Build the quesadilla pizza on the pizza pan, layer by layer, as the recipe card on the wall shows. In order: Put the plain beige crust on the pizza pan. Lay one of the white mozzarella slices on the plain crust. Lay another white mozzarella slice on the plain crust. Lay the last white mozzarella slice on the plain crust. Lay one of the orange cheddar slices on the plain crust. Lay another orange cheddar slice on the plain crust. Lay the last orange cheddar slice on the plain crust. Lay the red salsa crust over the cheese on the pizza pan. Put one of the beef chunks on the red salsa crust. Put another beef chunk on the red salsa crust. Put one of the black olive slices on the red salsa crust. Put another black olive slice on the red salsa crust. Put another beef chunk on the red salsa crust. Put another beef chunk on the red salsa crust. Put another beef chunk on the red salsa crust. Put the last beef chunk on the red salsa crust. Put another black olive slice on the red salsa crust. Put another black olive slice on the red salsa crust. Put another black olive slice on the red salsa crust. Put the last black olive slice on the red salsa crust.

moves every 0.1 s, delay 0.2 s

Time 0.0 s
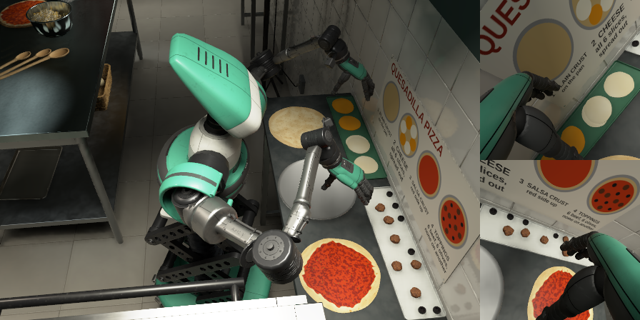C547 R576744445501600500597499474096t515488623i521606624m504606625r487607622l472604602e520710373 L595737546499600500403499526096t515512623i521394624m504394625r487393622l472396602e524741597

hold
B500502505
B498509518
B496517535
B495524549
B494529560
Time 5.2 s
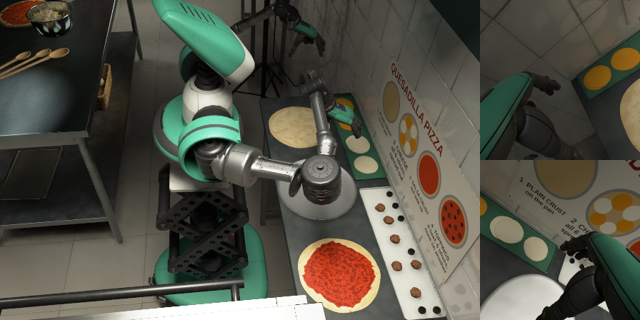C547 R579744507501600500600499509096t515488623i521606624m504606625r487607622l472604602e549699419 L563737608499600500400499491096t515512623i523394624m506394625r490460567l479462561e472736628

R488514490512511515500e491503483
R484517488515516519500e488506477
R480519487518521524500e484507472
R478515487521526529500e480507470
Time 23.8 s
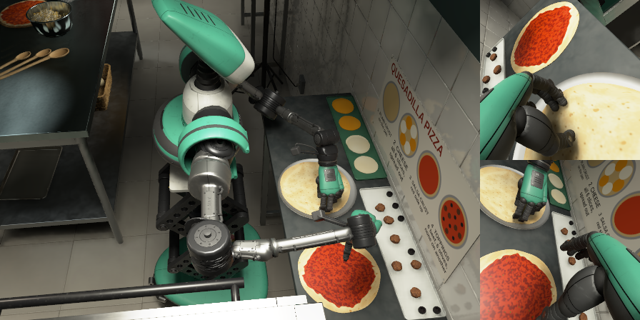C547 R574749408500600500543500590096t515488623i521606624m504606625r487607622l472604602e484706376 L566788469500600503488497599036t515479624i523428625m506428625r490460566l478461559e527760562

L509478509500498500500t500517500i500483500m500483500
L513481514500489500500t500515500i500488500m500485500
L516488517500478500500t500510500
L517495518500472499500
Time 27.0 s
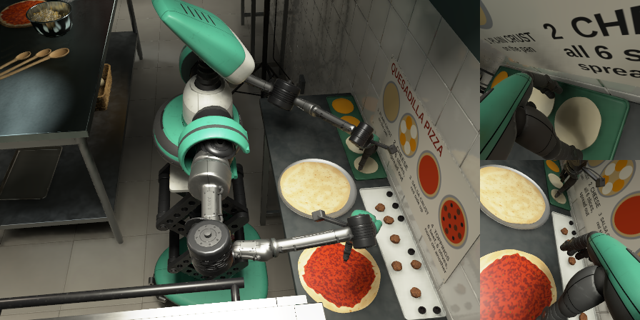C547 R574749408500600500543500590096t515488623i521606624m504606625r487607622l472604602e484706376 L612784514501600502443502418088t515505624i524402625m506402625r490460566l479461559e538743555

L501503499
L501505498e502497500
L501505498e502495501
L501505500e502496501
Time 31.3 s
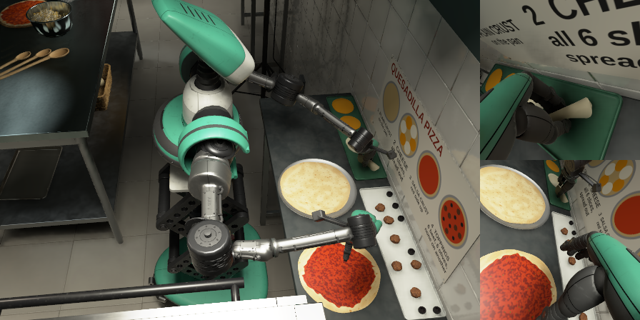C547 R574749408500600500543500590096t515488623i521606624m504606625r487607622l472604602e484706376 L612788513501600502443502418004t515462625i521443626m504444626r490460564l478461557e541738556

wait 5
L497489497
L493477494
L482472486500501500500e503492503
L470477477500503500500e502495502
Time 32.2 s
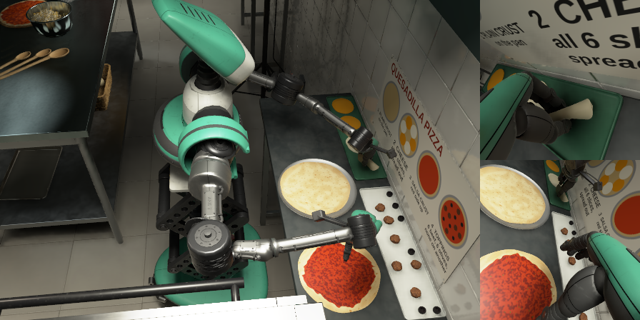C547 R574750408500600500543500590096t515488623i521606624m504606625r487607622l472604602e484706376 L611785512501600502443502418004t516463625i521444626m504445626r490460564l478461557e541738556

L461486470500504500500e502495499
L457496467500505500500e502492496
L456501466500505500500e503488493
L456502466500505501500e504484489
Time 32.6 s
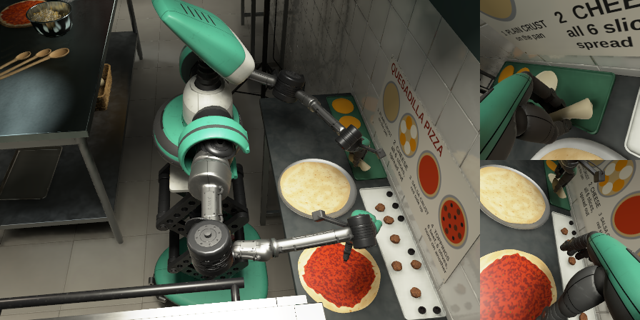C547 R574749408500600500543500590096t515488623i521606624m504606625r487607622l472604602e484706376 L598777502502600501440502420004t516463625i521444626m504445626r490460564l478461557e542735557

L455503466500505501500e504482485
L455503466500506501500e503483480
L456502466500506501500e501485477
L456503466500505501500e498488473
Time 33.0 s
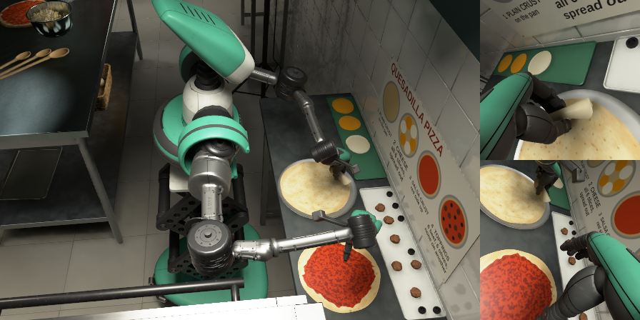C547 R574749408500600500543500590096t515488623i521606624m504606625r487607622l472604602e484705376 L579778488502600501434502425004t516463625i521444626m504445626r490460564l478461557e543729552

L460507469500504501500e495494473
L466512474500503501500e493501476
L477516483500502501500
L488516491
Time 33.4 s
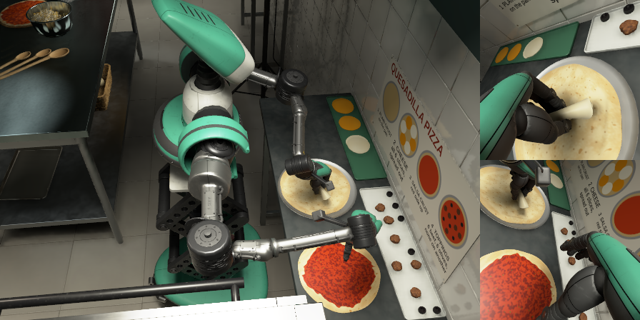C547 R574749407500600500543500590096t515488623i521606624m504606625r487607622l472604602e484705376 L561781474502600501429502430004t516463625i521444626m504445626r490460564l478461557e542725542

L496511497e497511497
hold
L500500500
hold
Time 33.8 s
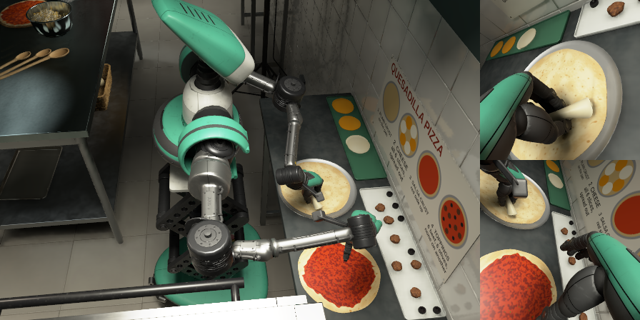C547 R574750408500600500543500590096t515488623i521606624m504606625r487607622l472604602e484705376 L557786471501600502428502431004t516463625i521444626m504445626r490460564l478461557e540728536

hold
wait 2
Lt499503499i503496499m503496499r500500502l500500502
Lt499509499i505487499m503489499
Lt499517499i504483499m503484499
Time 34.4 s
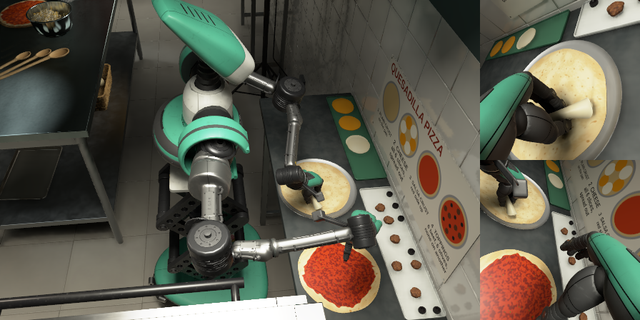C547 R574749408500600500543500590096t515488623i521606624m504606625r487607622l472604602e484706376 L557786471501600501428502431004t516463625i521444626m504444626r490460564l478461557e540729537

Lt499517500i501483500m501483500l501500501
Lt500517500i499485500m500484500
Lt500516500i499485500m499484500
Lt500517500i499484500m499483500
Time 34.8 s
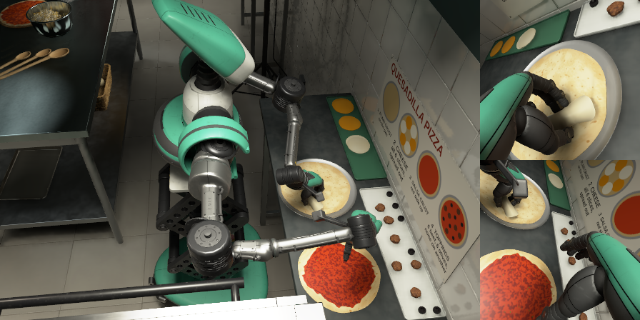C547 R574749408500600500543500590096t515488623i521606624m504606625r487607622l472604602e484706376 L557786471501600501428502431034t515478624i525428625m507429625r490460566l478461559e540729537

Lt500516500i500484500m500484500
hold
Li500495500m500495500
hold
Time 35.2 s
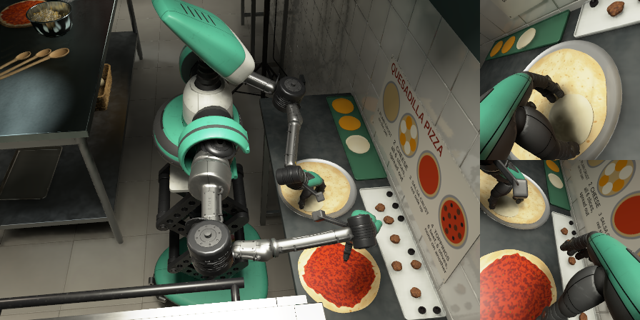C547 R574749408500600500543500590096t515488623i521606624m504606625r487607622l472604602e484706376 L557786471501600501428502431075t515498624i524408626m506408625r490460566l479461560e540729537

hold
hold
L499499500
hold
L500498500
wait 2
L501496502
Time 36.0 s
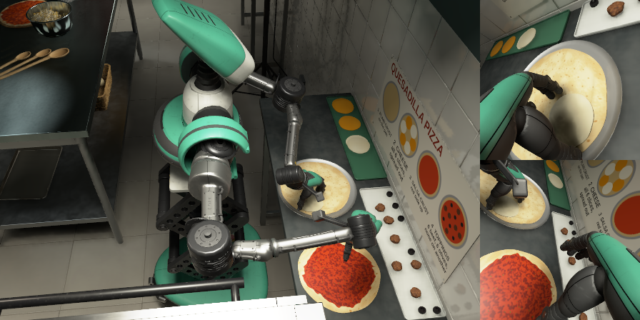C547 R574749408500600500543500590096t515488623i521606624m504606625r487607622l472604602e484706376 L557786471501600501428502431085t515503624i524403626m506403625r490460566l479461560e540728537

L504486505e505487506
L510480512499501500500e508481513
L520483524499503502500e510483528
L529489533498505503500e510488540
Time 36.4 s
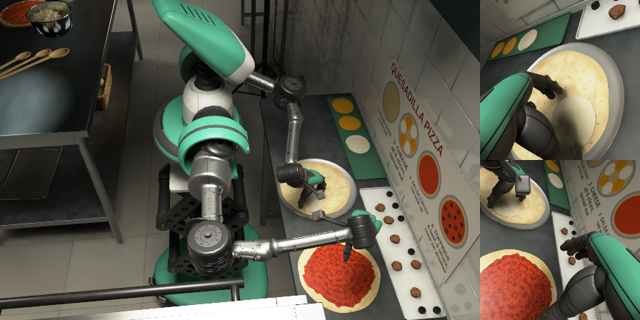C547 R574750407500600500543500590096t515488623i521606624m504606625r487607622l472604602e484706376 L557783471501600501428502431085t515503624i524403626m506403625r490460566l479461560e541726538

L533495538497506503500e509489545
L534499539497506504500e506483545
L535500539498506504500e503482542
L535499539498506504500e499487541
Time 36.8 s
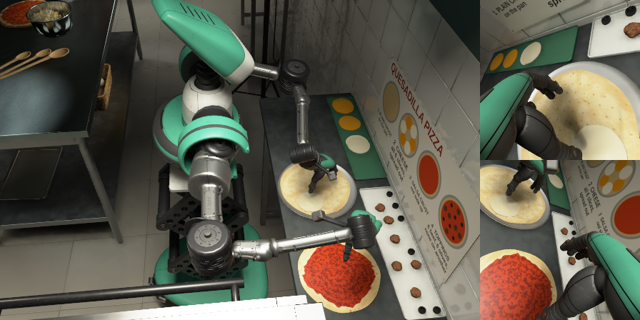C547 R574750408500600500543500590096t515488623i521606624m504606625r487607622l472604602e484705376 L568778484498600498424497436085t515503624i524403626m506403625r490460566l479461560e545720553

L533501539497506504500e496495540
L534500539497506503500e494496538
L534500539497507503500e493501534
L533500538497506503500e492505530
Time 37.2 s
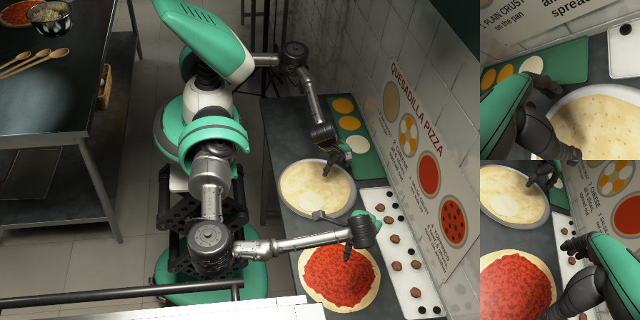C547 R574749407500600500543500590096t515488623i521606624m504606625r487607622l472604602e484705376 L583778500491599495418490443085t515503624i524403626m506403625r490460566l479461560e545715570

L530501534498505503500
L525504528498504502500
L517508520499502501500
L510508512
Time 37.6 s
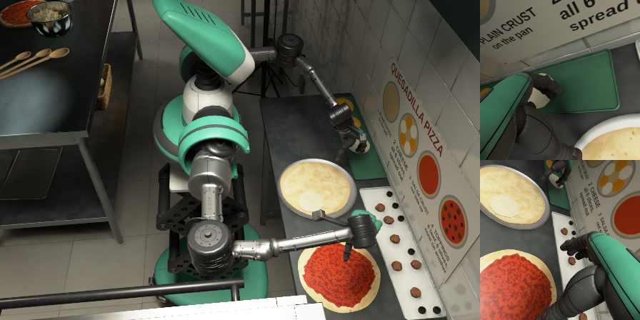C547 R574749408500600500543500590096t515488623i521606624m504606625r487607622l472604602e484706376 L596779516486599492414484451085t515503624i524403626m506403625r490460566l479461560e542716583

L505505505
hold
hold
hold
